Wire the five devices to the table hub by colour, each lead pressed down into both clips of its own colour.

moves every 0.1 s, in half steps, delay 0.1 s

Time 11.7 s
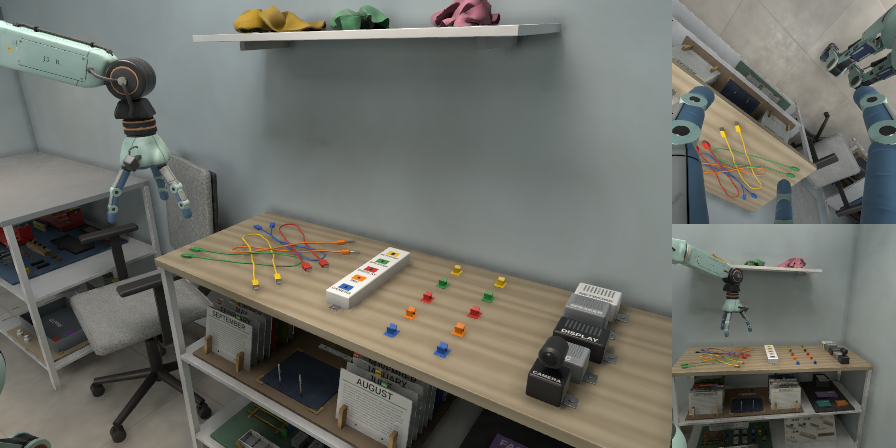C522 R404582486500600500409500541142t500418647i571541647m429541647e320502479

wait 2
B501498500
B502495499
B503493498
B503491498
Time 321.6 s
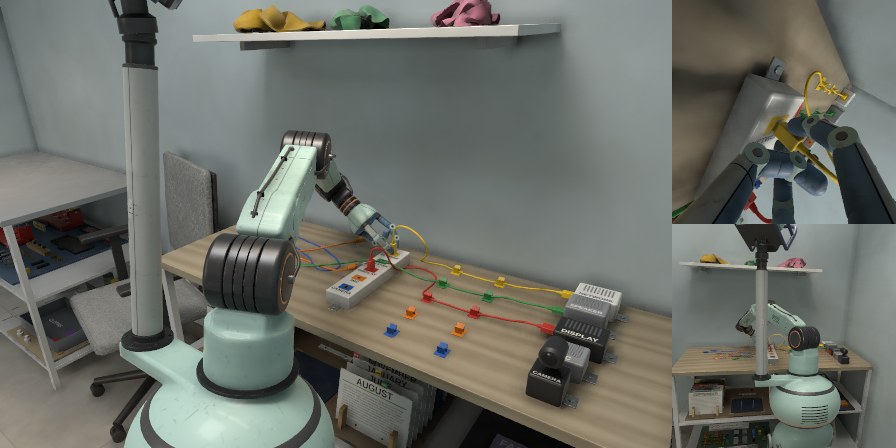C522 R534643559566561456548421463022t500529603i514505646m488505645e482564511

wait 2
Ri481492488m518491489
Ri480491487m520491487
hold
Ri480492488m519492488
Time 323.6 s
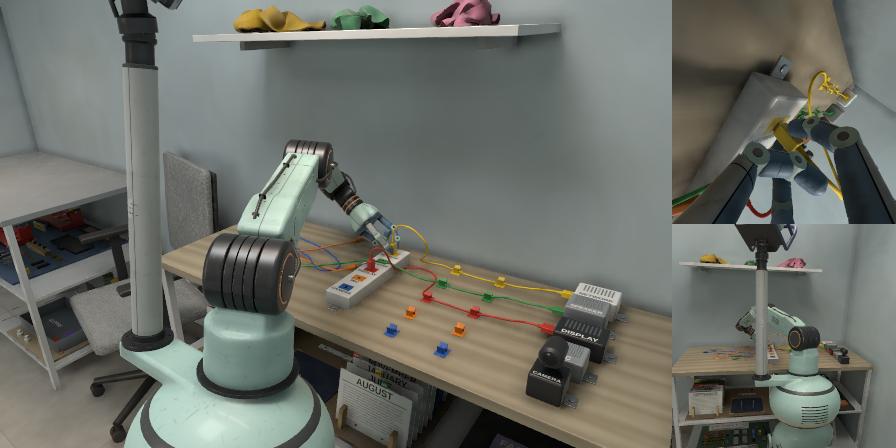C522 R534643559563561451552421469022t500529603i513505644m487504644e483570513

R499514496523500486500
R499516496521500488500
R501514497516500490500
R501512497509500495500
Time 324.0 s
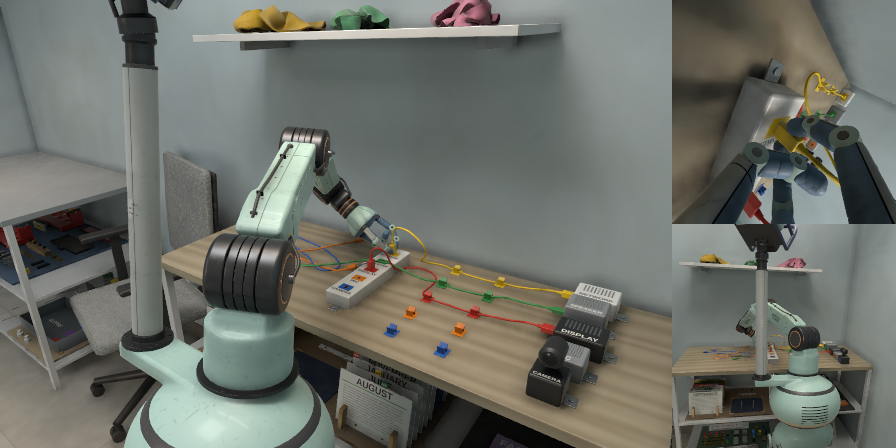C522 R534644559569560459544421457022t500529603i514504644m488505644e482562511

R500512500502500499500
R502512499496500506500
R503512501489500510500
R503512501482500515500
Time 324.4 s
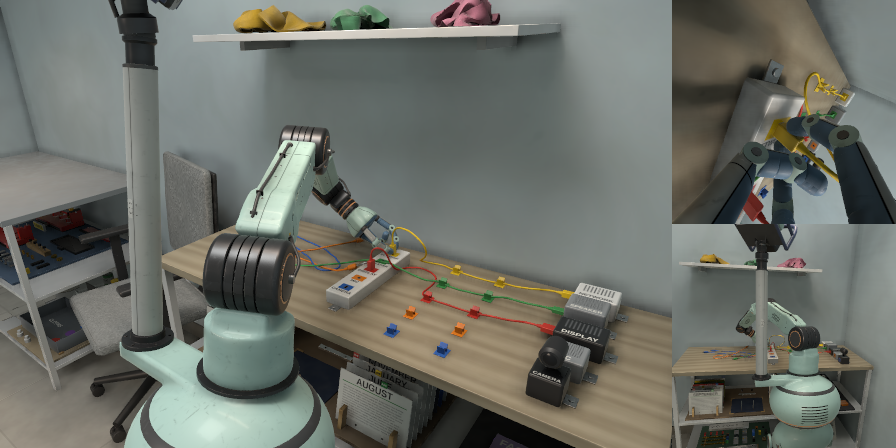C522 R534644558569560459544421457022t500529603i514504645m488505644e482561511

R503512501477500519500
R503510501480500516500
R503510501485500512500
R502512499490500508500
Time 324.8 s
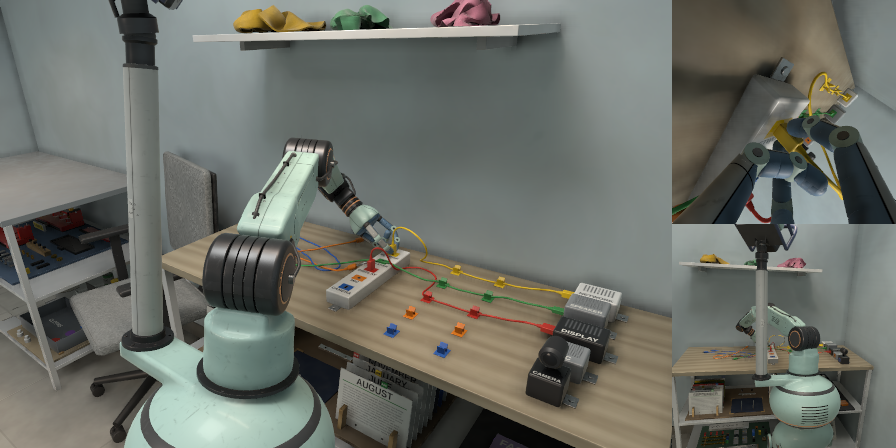C522 R534644559562561451552421469022t500529603i513505644m487504644e483568512

R500512500497500503500
R499510498505500496500
R499510498511500494500
R499510498513500493500
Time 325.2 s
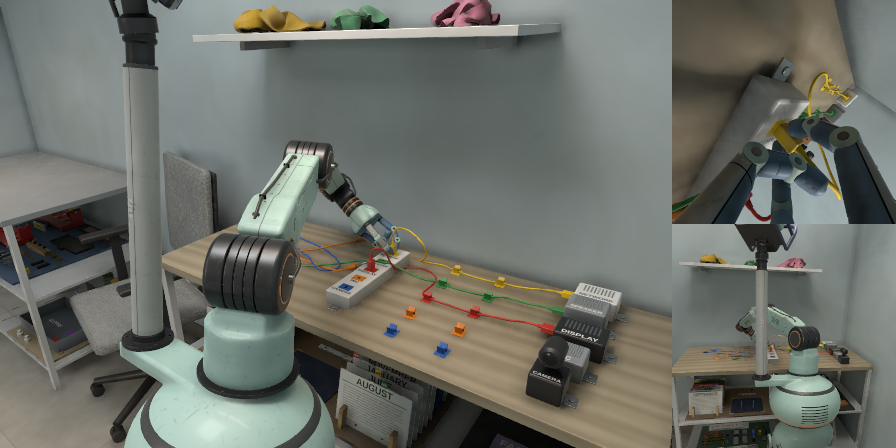C522 R534644559563561451552421468022t500529603i513505644m487504644e483570513

R499510496512500492500
hold
hold
R500510500501500502500
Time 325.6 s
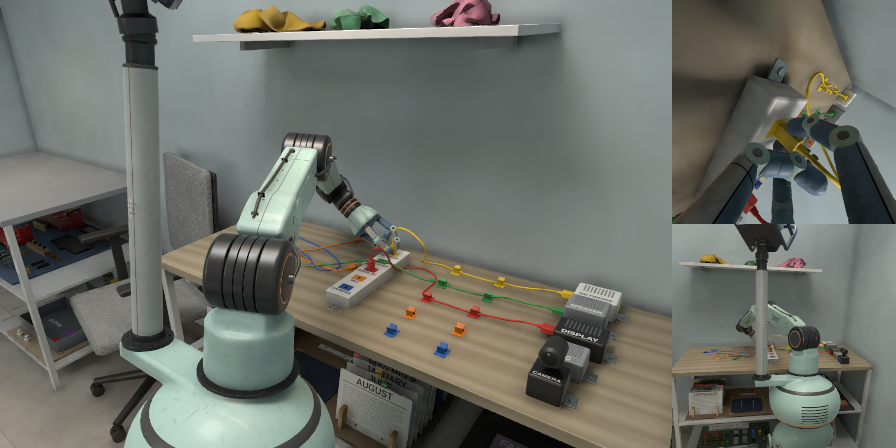C522 R534644559566560455548420463022t500529603i513504644m487504644e483565512

hold
hold
R500508500
R502506499
R501504497
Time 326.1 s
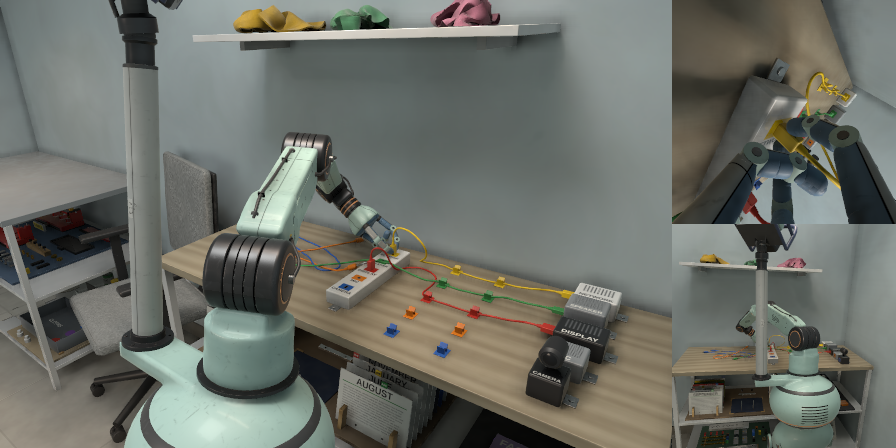C522 R534644559565561455548421463022t500529603i513504644m487504644e483565512

R501502497
hold
R500504500
hold
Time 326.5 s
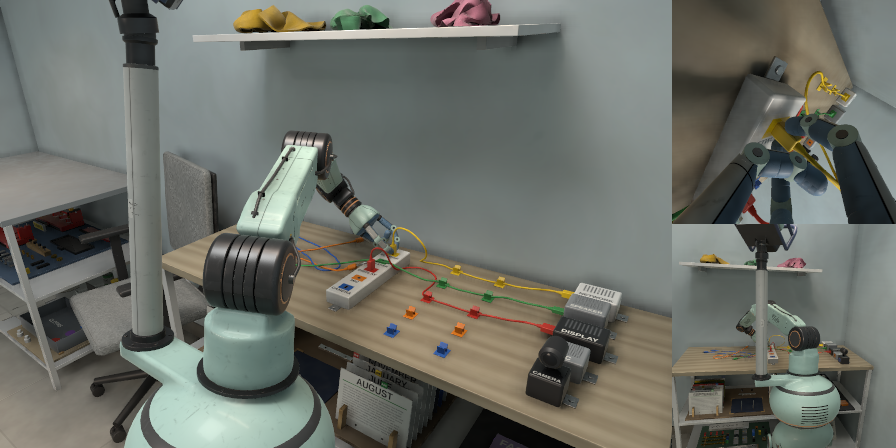C522 R534644558565561455549421463021t500529603i514502644m487502643e483564511

hold
Ri511506499m490506498
Ri510506498
Ri510506498m490506498
Ri506505501m492506501
Ri499503503m500503504
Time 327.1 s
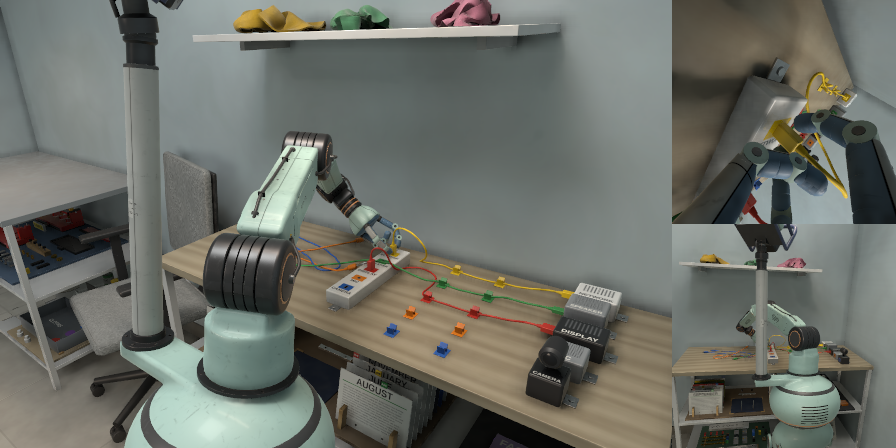C522 R534644558565561455549421463035t500529603i523508642m478508641e483565512

Ri496502504m504501504
Ri495500503m505500504
hold
Ri498500501m502500501
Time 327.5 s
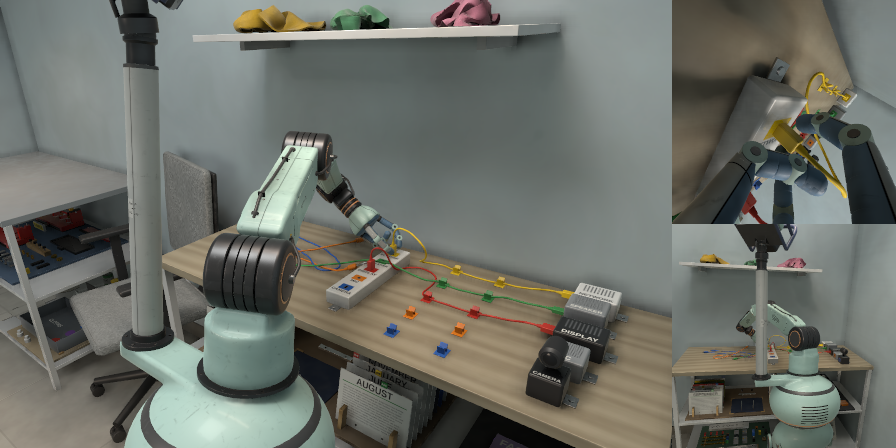C522 R534644558565561455549421463033t500529603i520510646m480510646e483565512

hold
hold
R484480510i499500500
R469460520
R452448519506498511500
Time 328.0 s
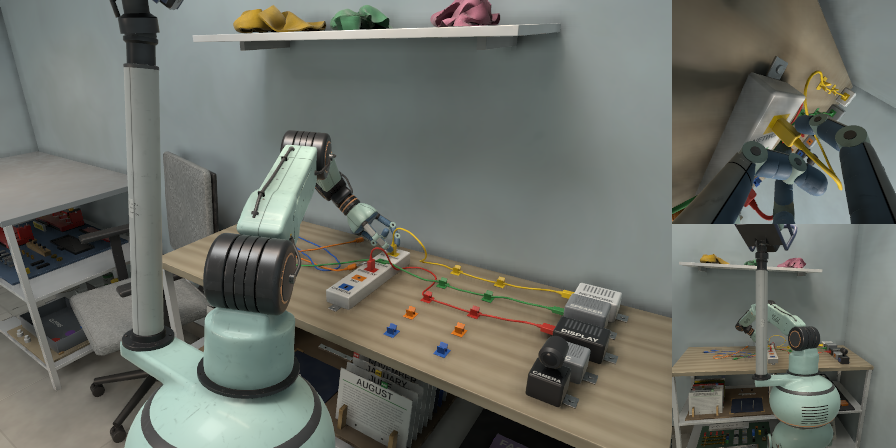C522 R532641560565561455549421463032t500529603i519510647m481510647e482564512

R443448514511494524500
R437454501516492539500
R435464489522490551500
R435472485524488557500
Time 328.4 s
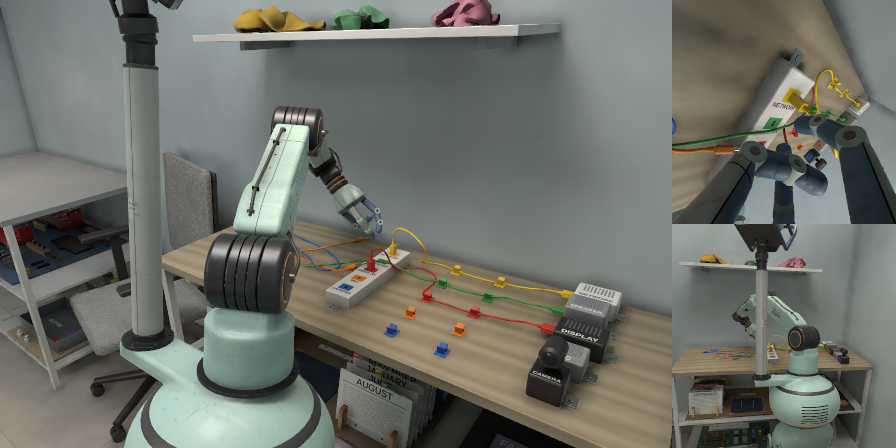C522 R519631562552578465566437459031t500529603i518510647m481510647e479550507

R437476484526488561500
R440480487526488561500
R441482489526488561500
R443486488525490559500
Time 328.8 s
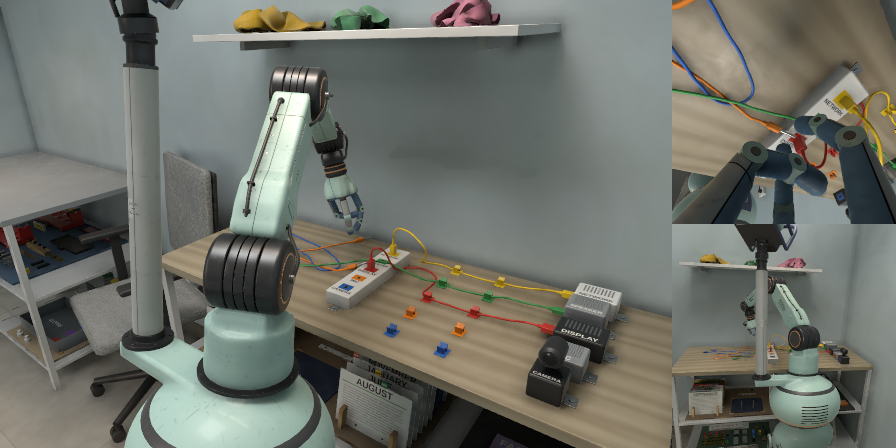C522 R503627559515598485589480459031t500529603i518510647m482510647e482530493

R444490490526490561500
R439494494526488563500
R437502495526488561500
R439522496524488557500
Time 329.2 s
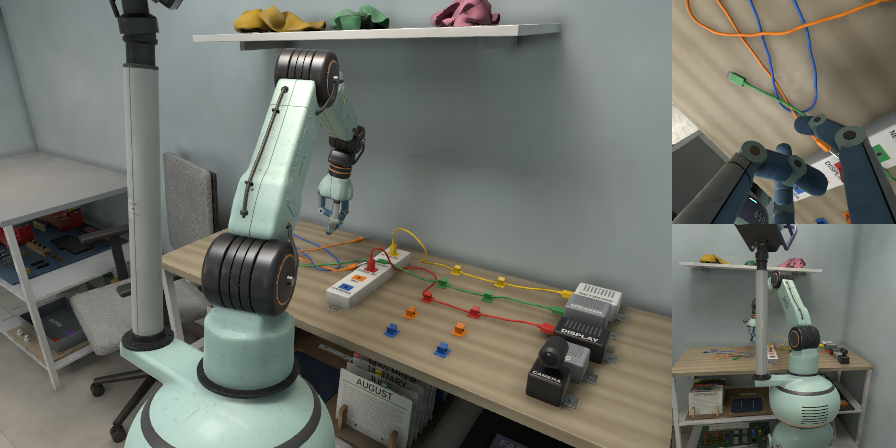C522 R489625558471596503590528468031t500529603i518510647m482510647e487522484

R444540498524488555500
R456556503519492542500
R467566503512496528500
R477564502505498515500
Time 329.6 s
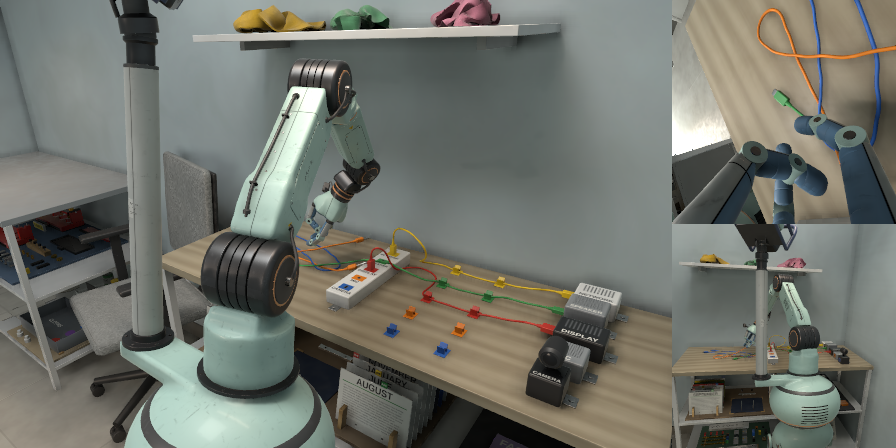C522 R477634558441579514577561481031t500529603i518510647m482510647e492526487

R485554501
R492532501
hold
hold
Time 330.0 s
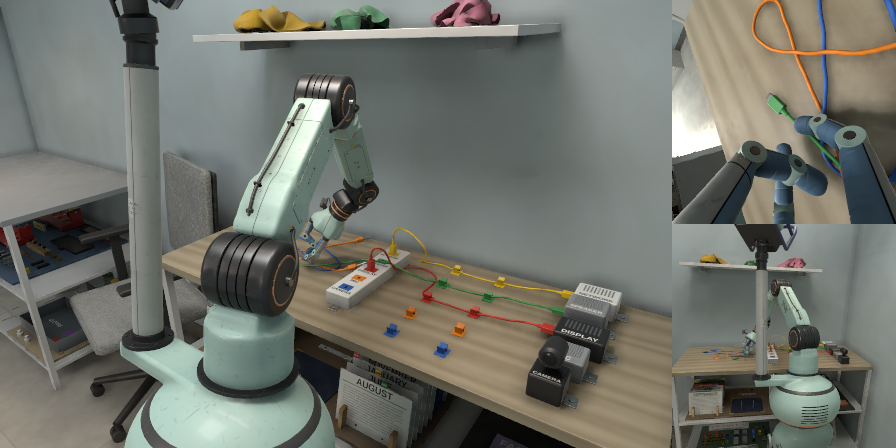C522 R474643558437576514574564482031t500529603i518510647m482510647e494533492

hold
R486508503
R472516506
R468518507
R474516505
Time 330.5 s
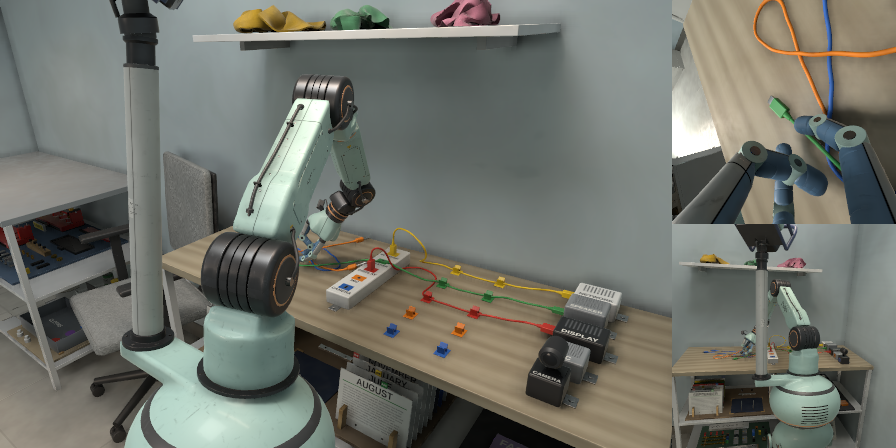C522 R470645559437576514574564482031t500529603i518510647m482510647e493534493

R484510503
hold
hold
hold
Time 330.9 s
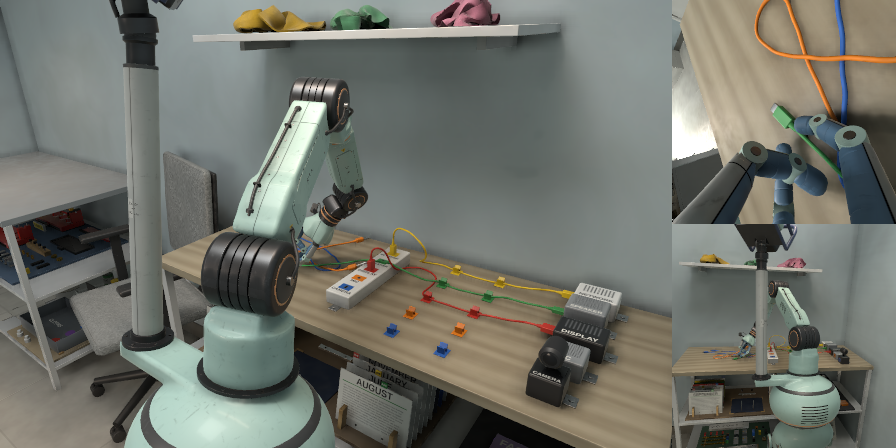C522 R467647560437577514574564482031t500529603i518510647m482510647e491535495

Ri497498500m504498500
hold
Rm503499500
hold
hold
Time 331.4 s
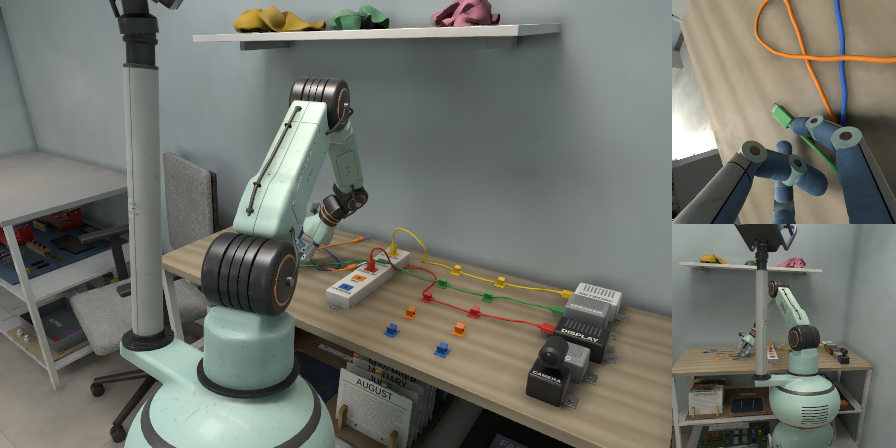C522 R467647560437577514574564482027t500529603i515509647m485509647e492535495

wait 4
R487502500503504509500
R475506500505506520500
R475512500504504518500
R479518501504502511500
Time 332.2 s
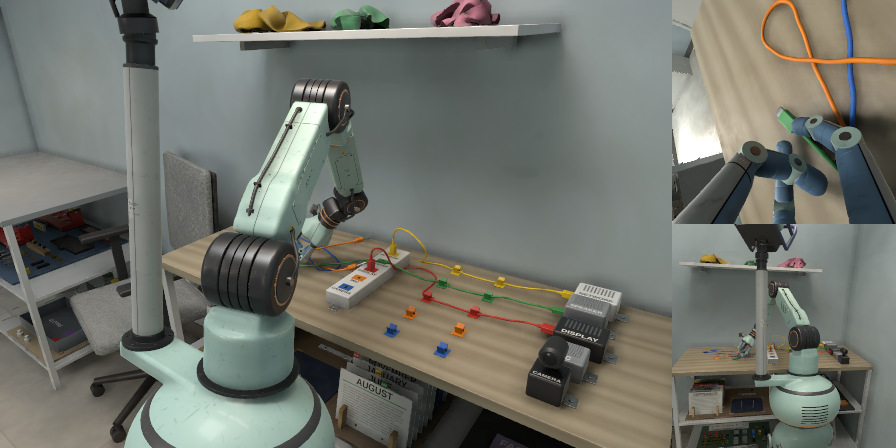C522 R464647560432572517569570482026t500529603i515508647m485509647e492536495

R485520501502502506500
R490520501
R494514500i501506502
Ri503514504
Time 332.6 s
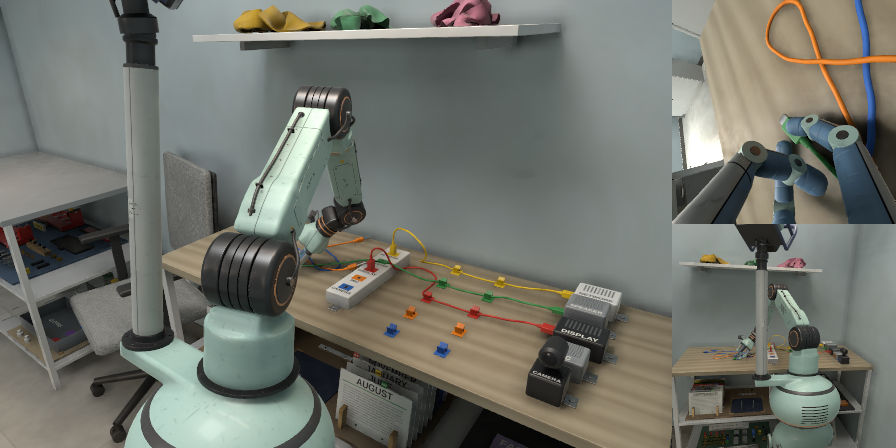C522 R461651560429568519565574482024t500529603i513502644m485509647e492540498

Ri506522506
Ri509528506
Ri498517505m508495500
R500510500i488501498m517490492
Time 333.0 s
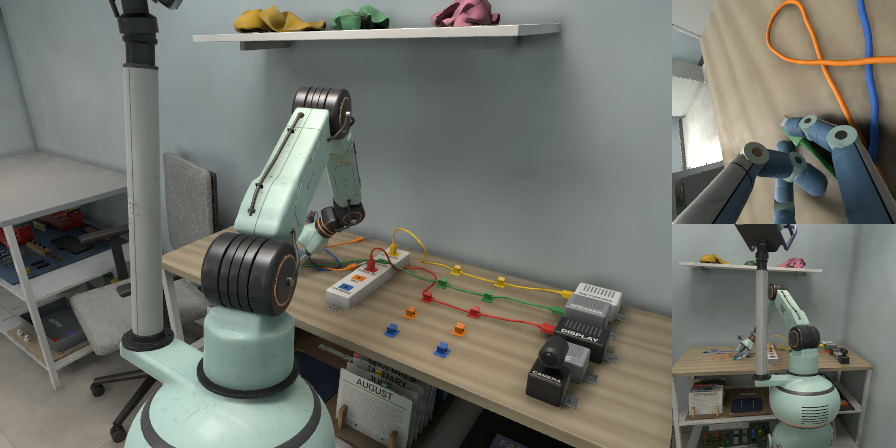C522 R460650560429567520565574482024t500529603i513503644m485509647e492540498

Ri480498493
Rm516492489
Ri487501494m515494489
Rm512497493
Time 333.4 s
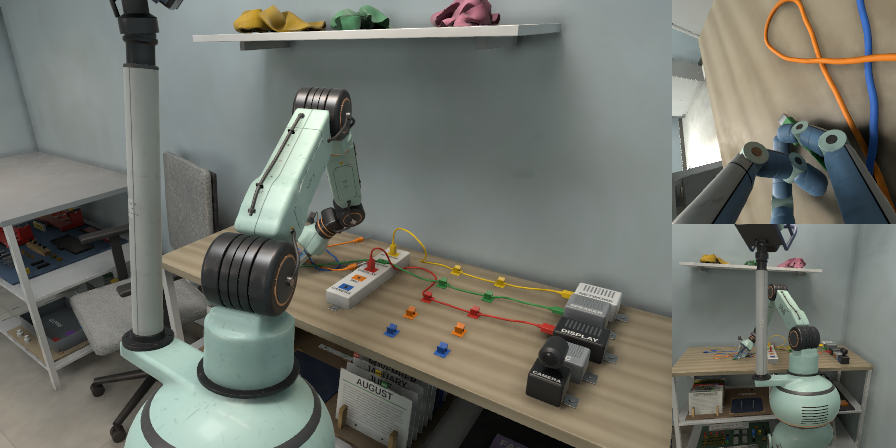C522 R460651560429568519565574482011t500529603i503499642m493501644e492540498

Rm510498494
Rm509498495
hold
Rt500500499
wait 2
Rt500500501
Ri505510505m493508503
Ri513512504m488511503
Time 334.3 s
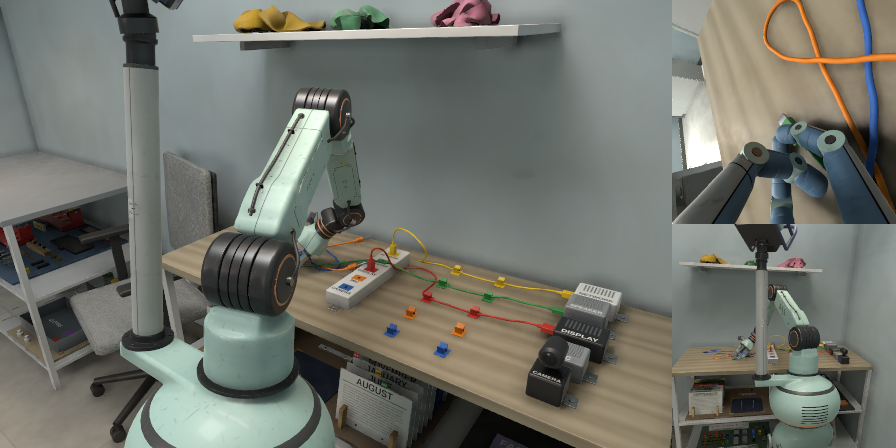C522 R460652560429568519565574482011t500529602i503498642m492501644e492540498

Ri512511503
Ri510513502
Ri512517504
Rt500500499i515522507m497503501
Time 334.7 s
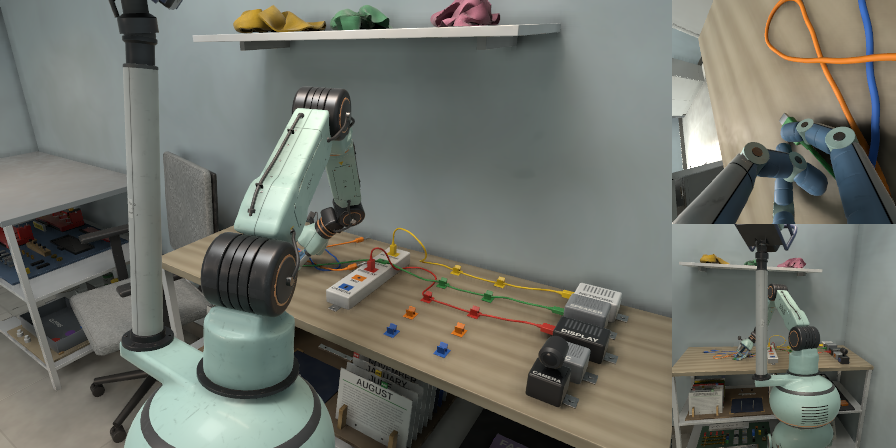C522 R460651560429568519565574482023t500529603i508502641m482510646e492540498

Ri516525508m496503501
Ri515527507m499501500
Ri514528507
Ri514530506m502499500
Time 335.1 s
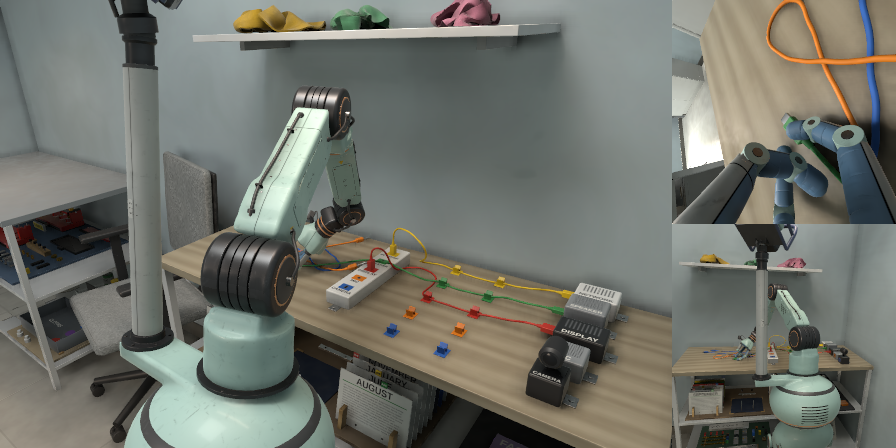C522 R460651560429568519565574482029t500529602i512505641m479513647e492540498

Ri513530506
R500512500498500501500
R500512500i513530505
R501510502i513530505
R501496502i513530505
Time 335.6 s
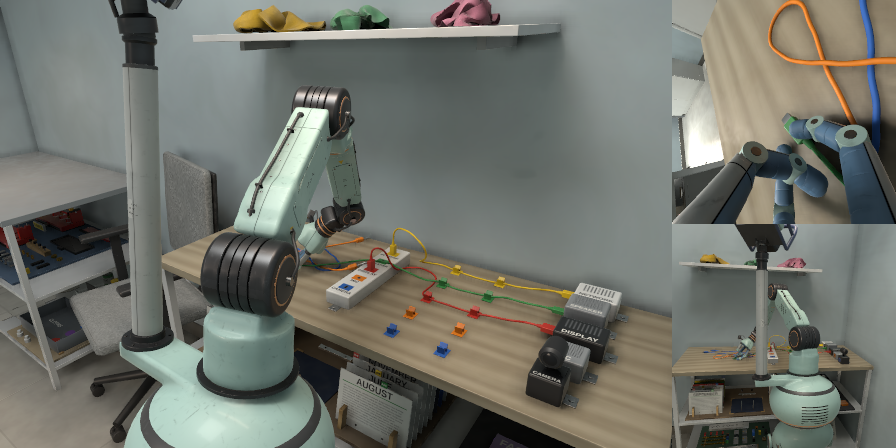C522 R460650560429567520565574483029t500529602i514507642m480512647e492539497

R502480499i513529505
R509468497i511524504
R520464495i508512504
R523466494i500488502
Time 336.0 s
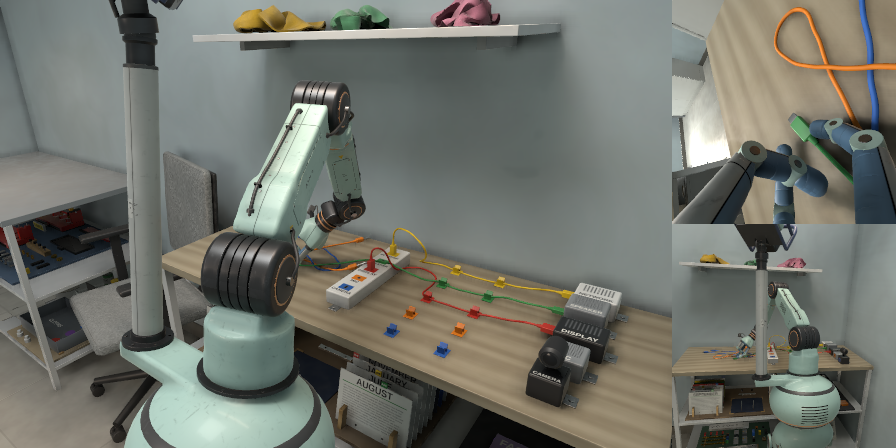C522 R461646560429568519565574482045t500529602i524531647m480512647e492536495

R519478493i495480500
R511488496i493483499
Ri494490498
hold
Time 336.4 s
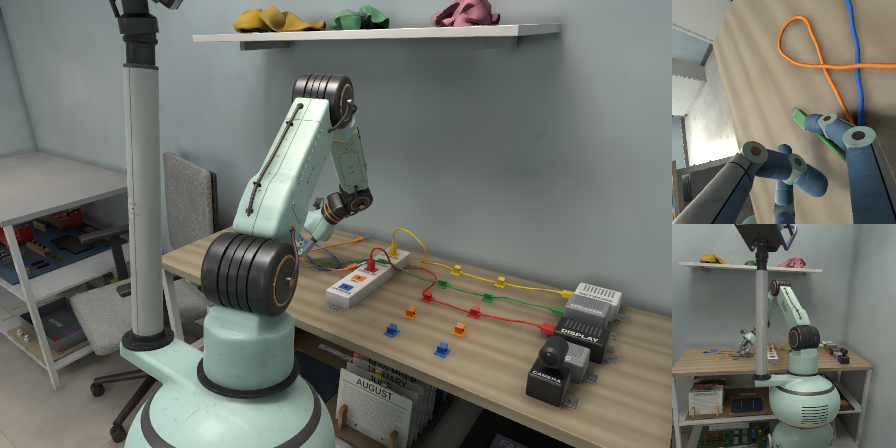C522 R465640559429568519565574482037t500529602i523516648m480512647e493533492

hold
R494508483503500514500
R488514466507500527500
R489516462509500531500
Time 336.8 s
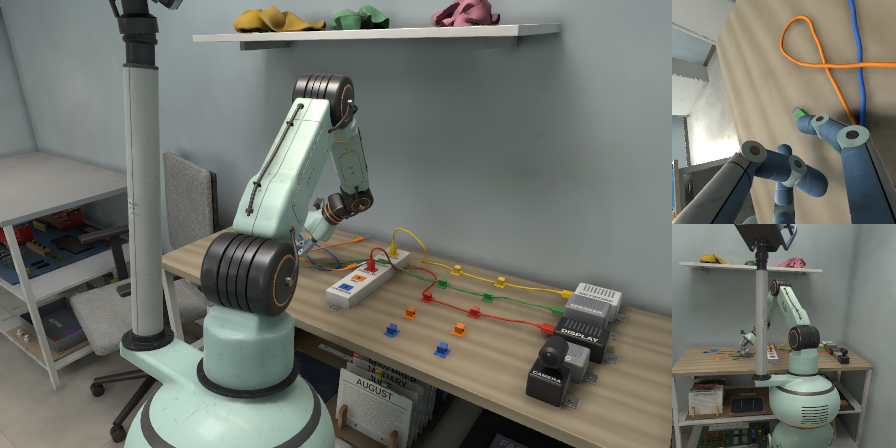C522 R464641557426564520562577483034t500529602i520512647m480512647e494534493

R490514465508500529500
R493508479506500517500
R498502494502500506500
hold
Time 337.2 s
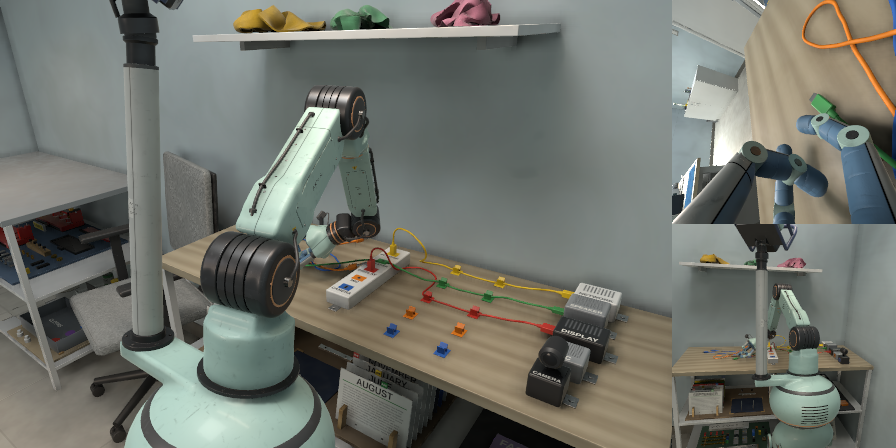C522 R462643551416548523547588487034t500529602i520512647m480512647e499539494

hold
R506502517499498496500
R513506531497498491500
R515508537498498488500
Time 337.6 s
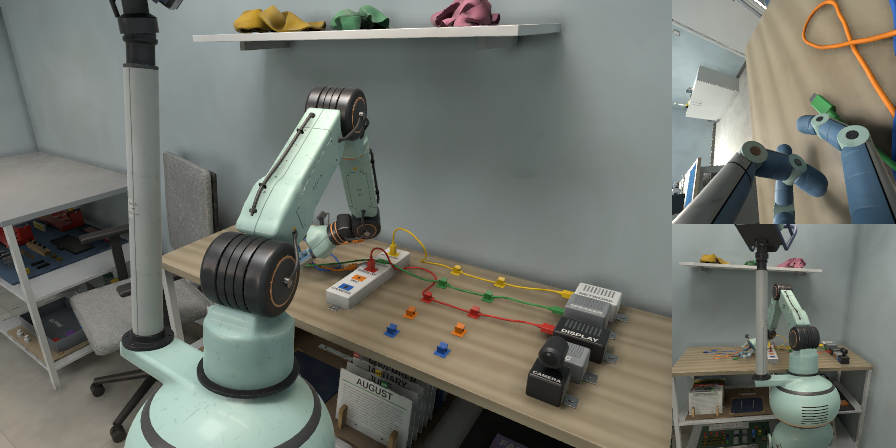C522 R463643552416549522547587487034t500529602i520512647m480512647e499540495

R515510537498496488500
R515510535496498489500
R511506530497498491500
R506502517500498494500
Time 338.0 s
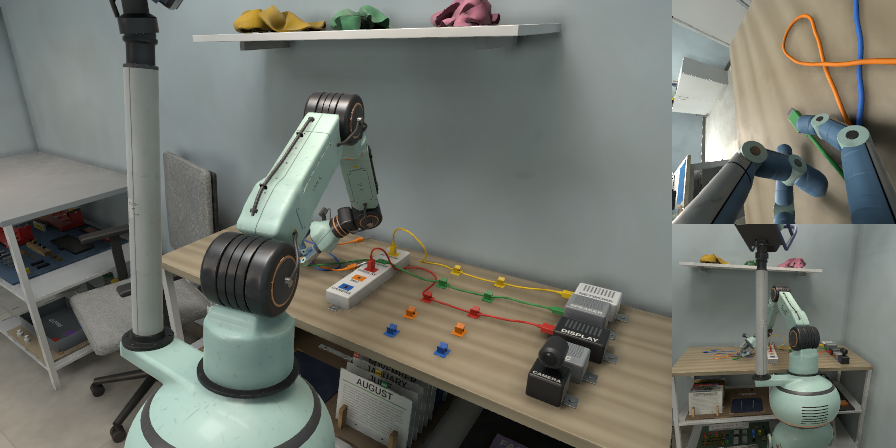C522 R466645560420556519555583486034t500529602i520512647m480512647e498543497

hold
hold
hold
R490478501498500494500
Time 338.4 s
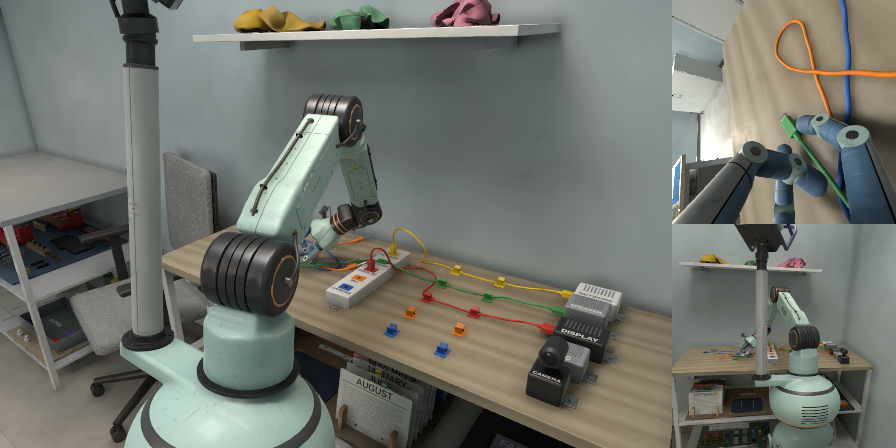C522 R467646562421559518557581487034t500529602i520512647m480512647e498543498

R478460504497500491500
R472470499
R473492495
R484514497
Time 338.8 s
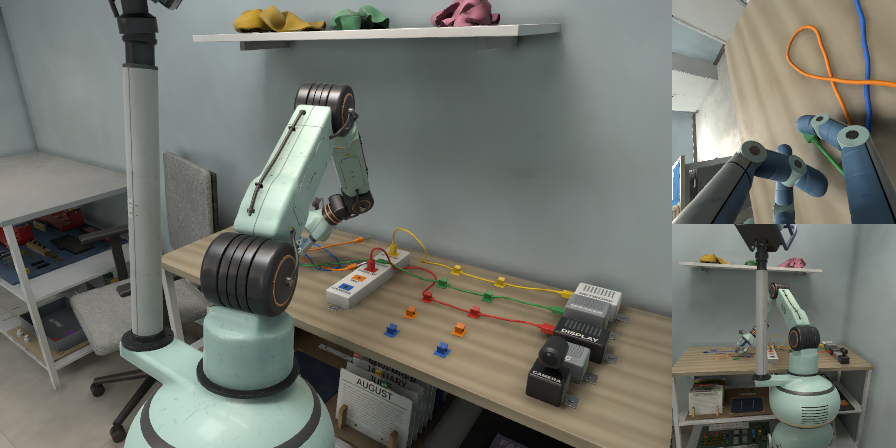C522 R462640562424562517560578485034t500529602i520512647m480512647e494538496

R493528498
R497534499
R500534500
R500532500501500497500
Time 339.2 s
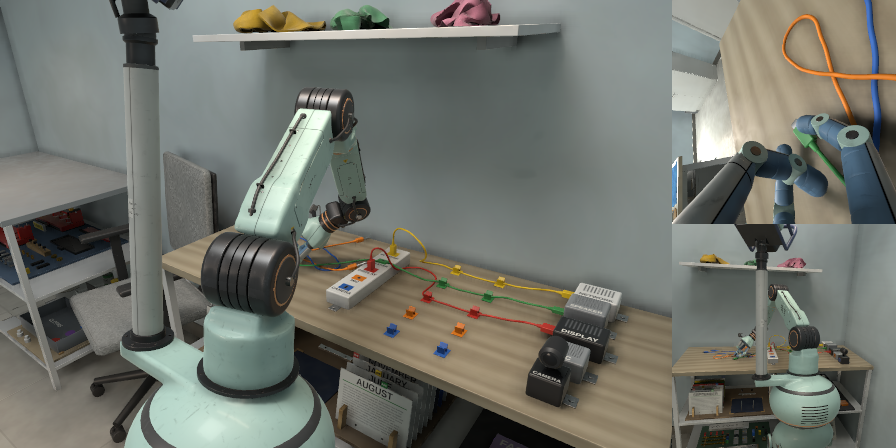C522 R461646561423562517560578485034t500529602i520512647m480512647e494540497

R500530500
R500518500500500500500
hold
hold
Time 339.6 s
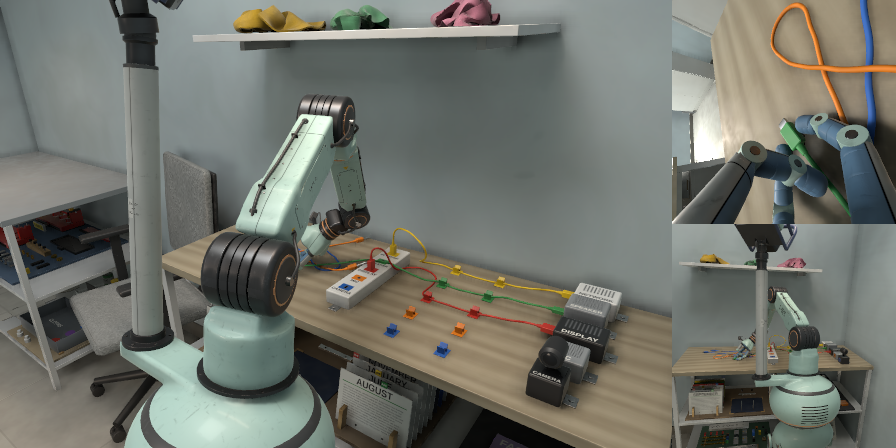C522 R461651561424562517561578486033t500529602i520510646m480510647e494544499

Ri500503500m499503500
Ri501504500m499504499
R500500500i501505501m499505500
Ri501506501m499506501
R501500497i501506502
R501502497
hold
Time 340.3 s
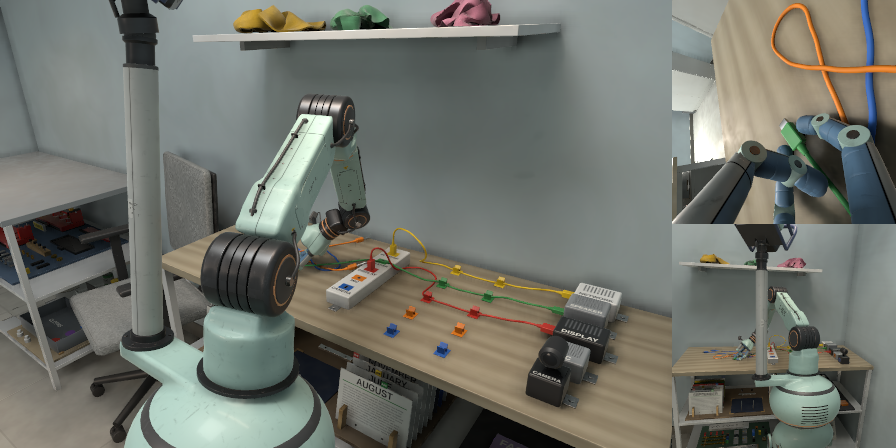C522 R461651561424562518561578486034t500529602i520512647m481512646e494544499

hold
Ri492495500m508494501
Ri485491496m513491498
hold
Ri489495496m509495497
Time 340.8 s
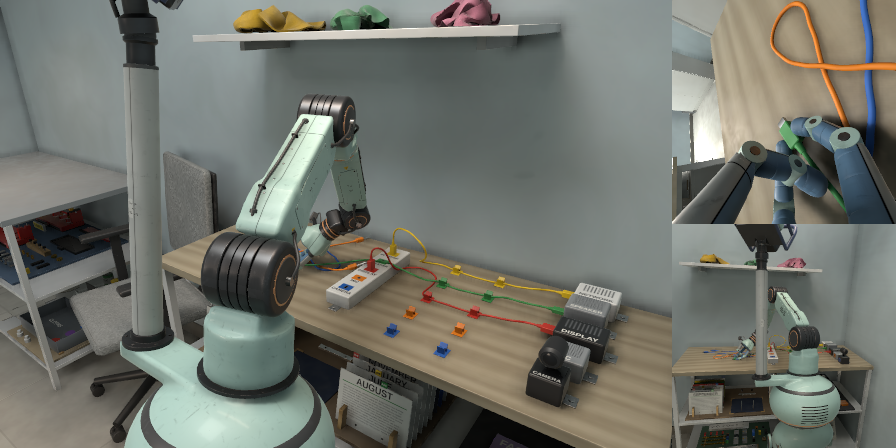C522 R461651561424562517561578486025t500529602i514507647m485507647e494544499

R500500500i491499497m509499497
hold
hold
Ri491500497
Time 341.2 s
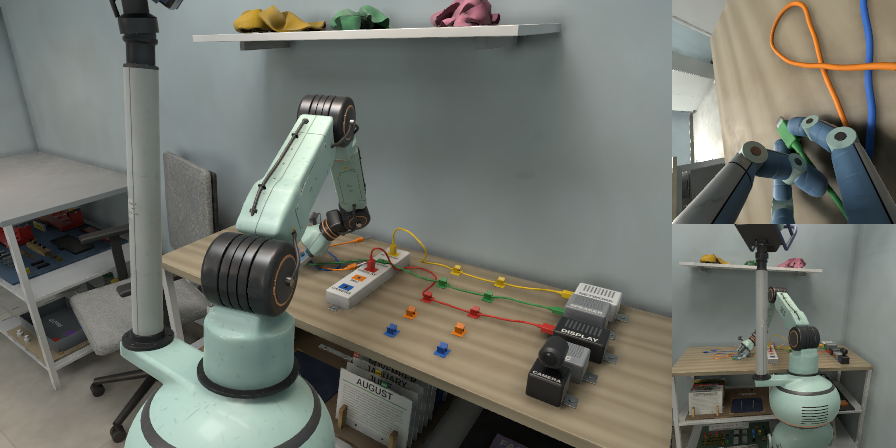C522 R461651561424563517561578486024t500529602i514505647m485506647e494544499

hold
hold
R500486500
R500470500
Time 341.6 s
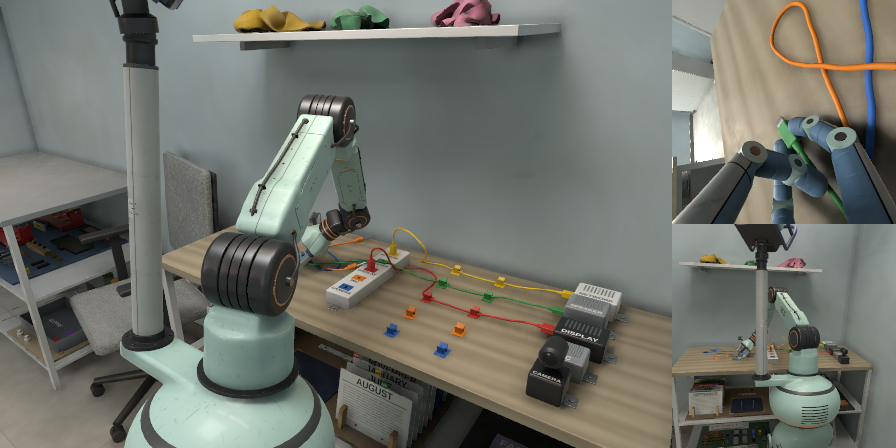C522 R461651561424563517561578486024t500529602i514506647m485506647e494544499

R500464500
R500468500
R500482500
hold
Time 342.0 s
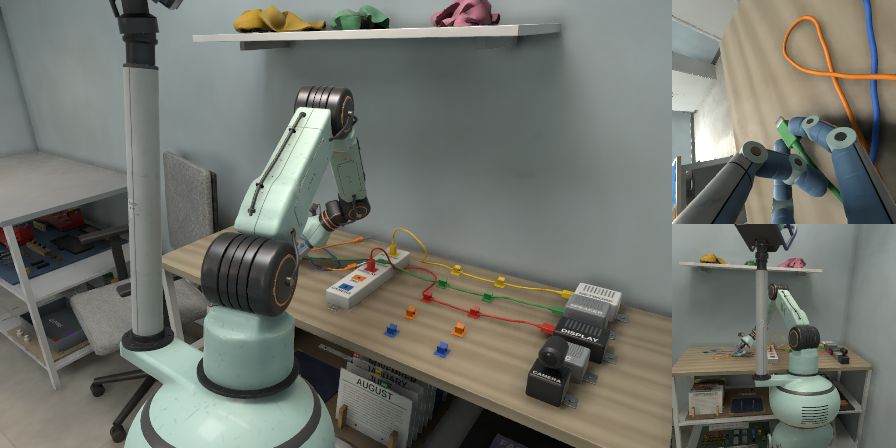C522 R461644561424563518561578486024t500529602i514506647m485506647e494539497

hold
R500500500
Ri490496497m509497498
Ri481491488m519491488
hold
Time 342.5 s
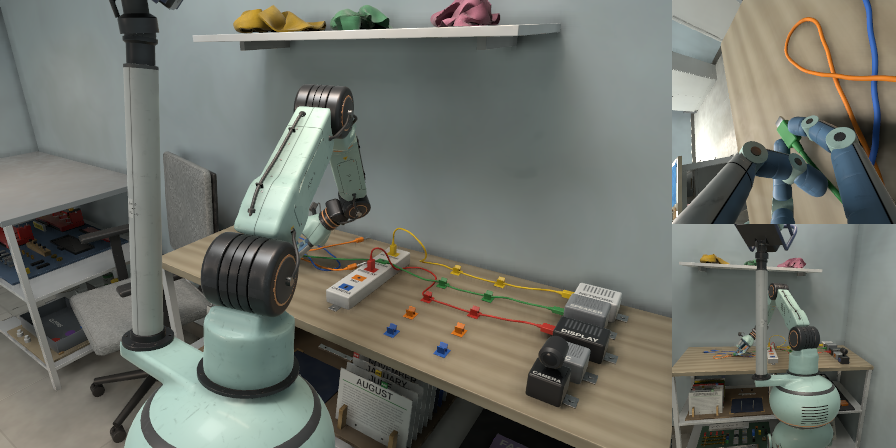C522 R461644561424562517561578486023t500529602i513505648m485505648e493539497

Ri482496489m519494488
Ri483500492m518499491
Ri483501492
Ri482501492
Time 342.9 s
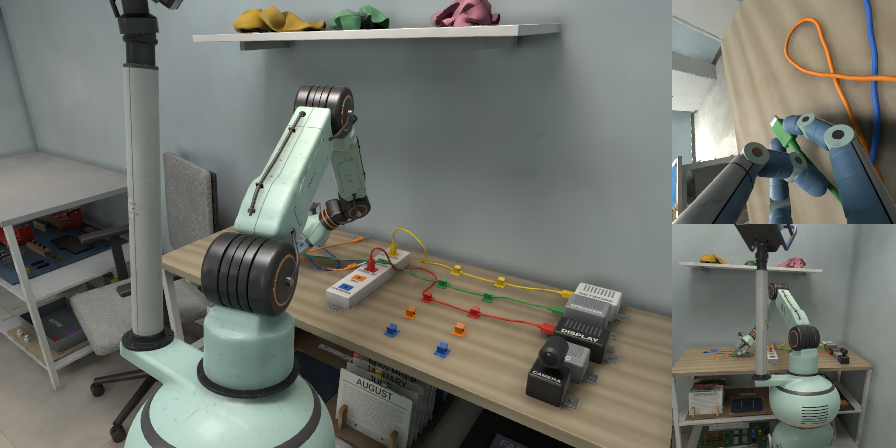C522 R461644561424562517561578486022t500529602i513500645m486501645e493539497

hold
hold
hold
R506472498
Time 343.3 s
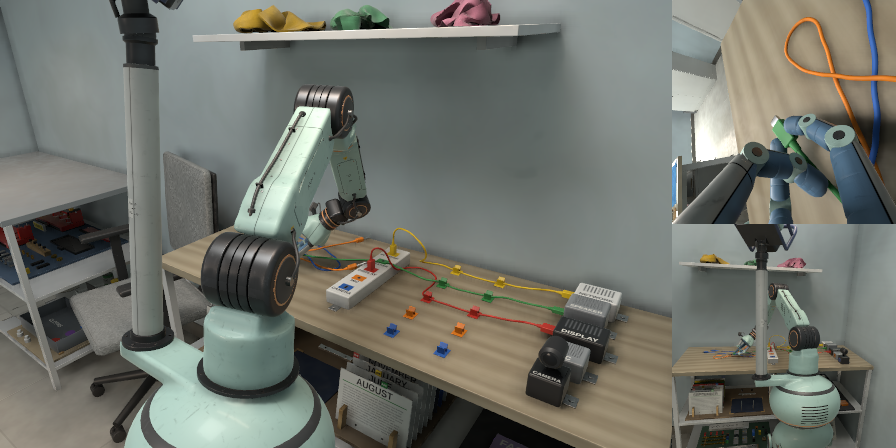C522 R461644561424562517561578486022t500529602i513501645m486502645e493539497

R514444497499500496500
R533432491492504484500
R550430486486506471500
R571434484479510459500
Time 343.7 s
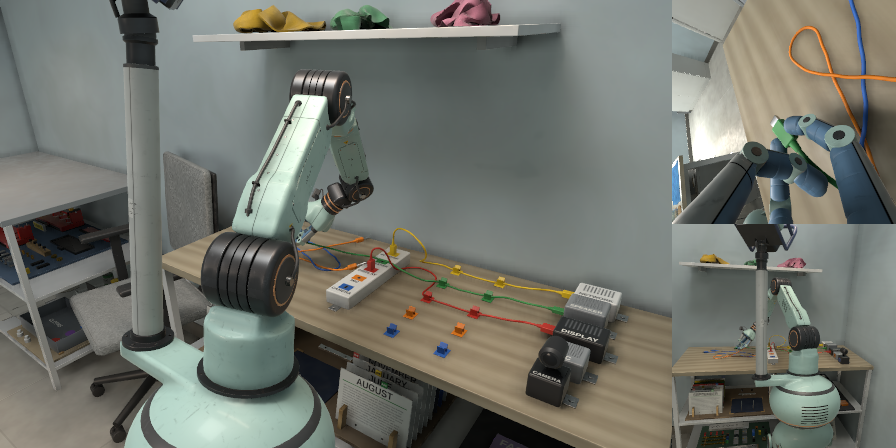C522 R466632560430569516567572482022t500529602i513501645m486502645e492531491

R583442481476512451500
R584448481475512447500
R581454484472512446500
R581458490472512446500
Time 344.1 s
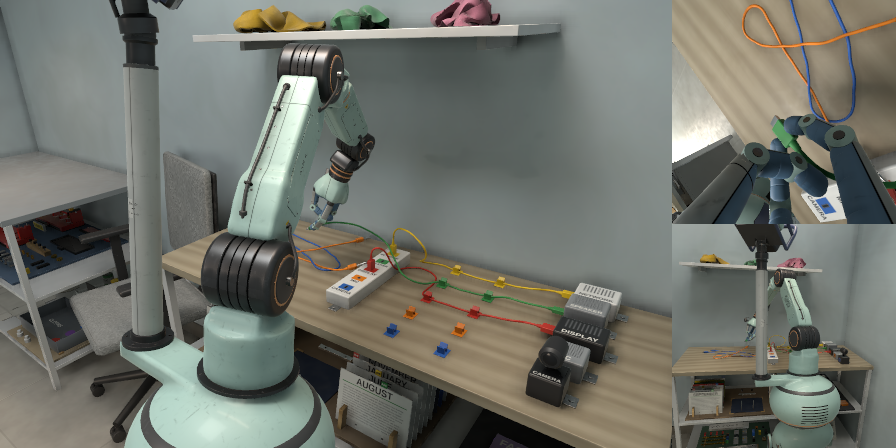C522 R484621555460591507585540465022t500529602i513501645m486502645e489520481

R582464492472512446500
R583472494474512445500
R584478498474512445500
R588484503472512446500
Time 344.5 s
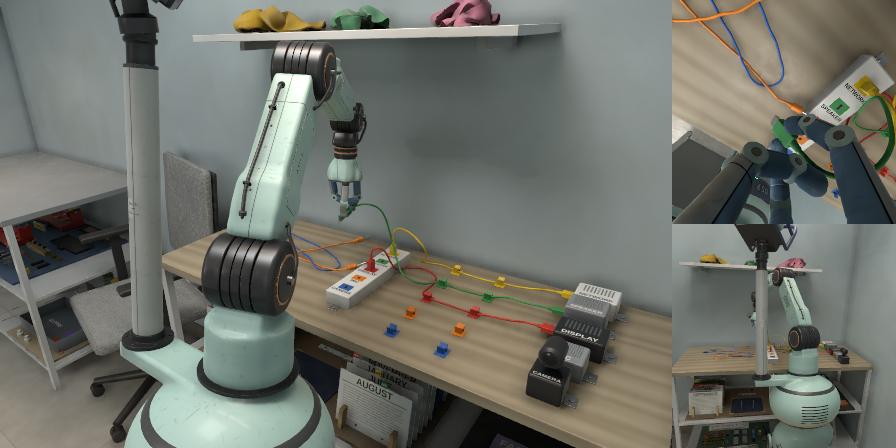C522 R504614553498600490588497453022t500529602i513501645m486502645e486518481

R591488506472512446500
R598490506474512445500
R599496503474512445500
R578520498477510453500
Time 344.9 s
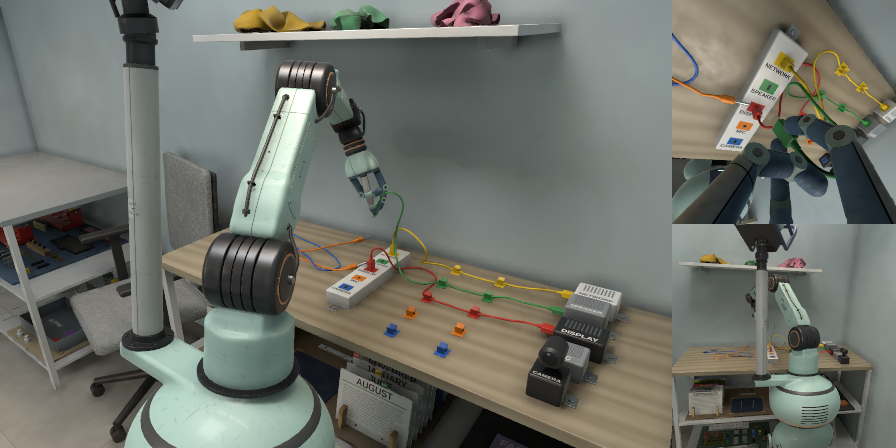C522 R525610553534589470574455450022t500529602i513501645m486502645e486527490

R549548489480508462500
R502564482488504477500
R463572479
R455566482
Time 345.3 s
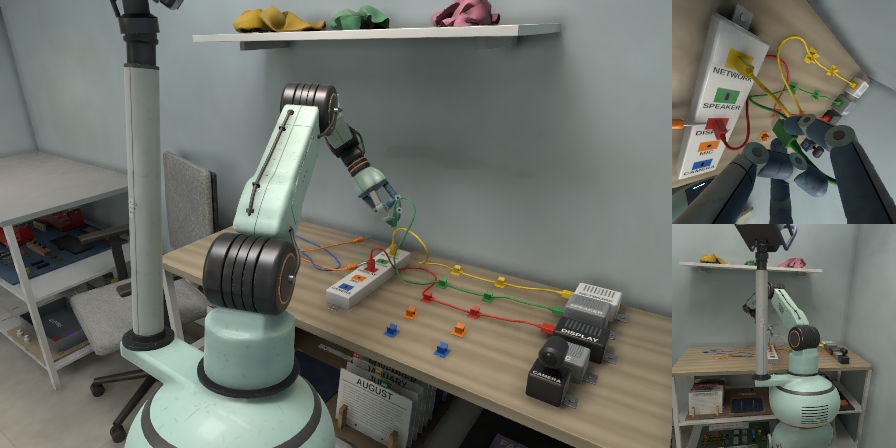C522 R532620551551576459559435453022t500529602i513501645m486502645e486538498

R466562487
R480556492
R490548497
R497528499
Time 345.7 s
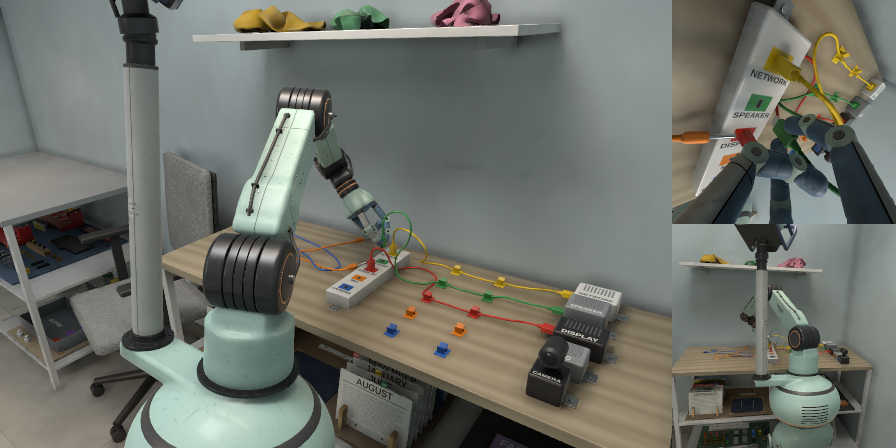C522 R526633548551575459559434453022t500529602i513501645m486502645e483540501

hold
R500500500
hold
hold
